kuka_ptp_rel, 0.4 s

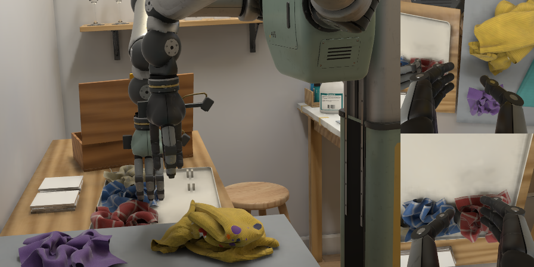R joints 95 -1 -115 86 -65 6 98, 483 57 69, 1 1 -100, 17 98 1, 50, tips 0 -34 145, 23 33 147, 0 33 146, -23 33 147. L joints 118 47 -125 117 -70 10 60, 470 264 180, -1 1 -100, 9 100 1, 49, tips 0 34 144, 23 -33 147, 0 -33 147, -23 -33 147. Torso joints 714. Base. Camera 666 1471 511, -21 -95 -22, -97 22 -5

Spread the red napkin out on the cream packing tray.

R: PTP_REL {A1 -3.30, A2 -0.79, A3 -1.77, A4 -2.34, A5 2.17, A6 -2.52, A7 -1.23}
L: PTP_REL {A1 -0.42, A2 -0.07, A3 -0.16, A4 -0.09, A5 0.32, A6 -0.41, A7 0.00}
SET_torso({t1 3.6})
